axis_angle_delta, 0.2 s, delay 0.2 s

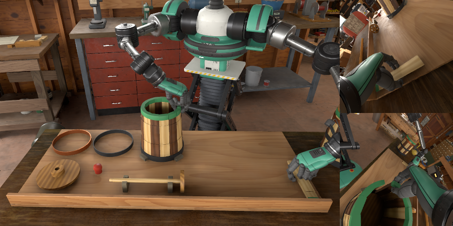R 497 24 960, -4 9 -99, -44 89 10, 9, tips 16 37 125, 22 61 127, 4 61 128, -10 40 66, -21 39 60. L 471 484 787, 0 -1 -100, -42 91 0, 40, tips 15 -19 124, 24 -74 125, 6 -74 125, -10 -40 66, -21 -39 60. Base. Camera 1251 368 1440, -76 -38 -52, -45 90 -1

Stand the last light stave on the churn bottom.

right position: 0.1 0.0 -0.3; rotation: -0.78 0.62 -0.09 0.4; gripper: 0.0; thumb: 0.0 1.4 -0.5; index: 0.0 -0.7 -0.2; middle: 0.0 -0.7 -0.3; ring: 0.0 0.0 0.0; little: 0.0 0.0 0.0
left position: 0.0 0.0 -0.1; gripper: 4.0; thumb: 0.0 0.0 0.0; index: 0.0 0.0 0.0; middle: 0.1 0.0 0.0; ring: 0.0 0.0 0.0; little: 0.0 0.0 0.0
base: 0.0 0.0 0.0
